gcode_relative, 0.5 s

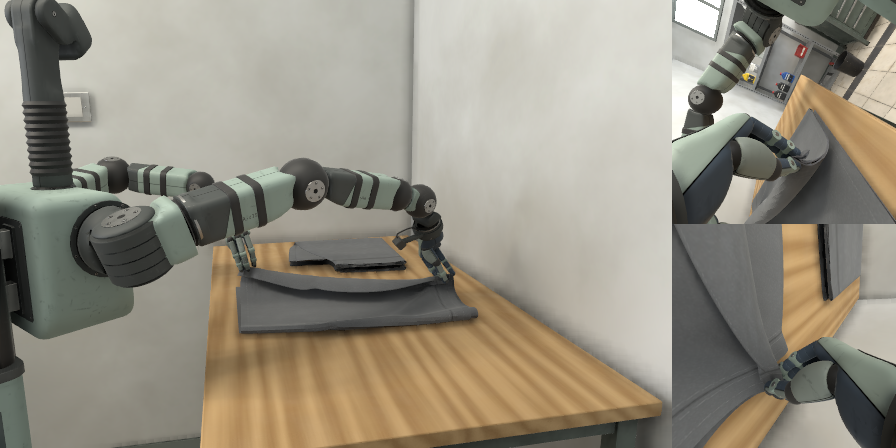R 712 -383 54, 16 -52 -84, 65 70 -30, 0, tips 15 31 105, 17 46 106, 5 42 107, -10 38 102. L 430 -35 82, -2 -45 -89, 59 72 -37, 0, tips 10 -31 105, 20 -41 105, 6 -44 108, -10 -38 103. Base. Camera -338 -957 419, 75 63 -20, 64 -77 -1

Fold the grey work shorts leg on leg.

T1 G91 G1 X8.0 Y7.4 Z-8.4 A-1.3 B0.9 C0.1 S0.0
T2 G91 G1 X13.9 Y17.3 Z-25.9 A-1.6 B1.8 C0.0 S0.0
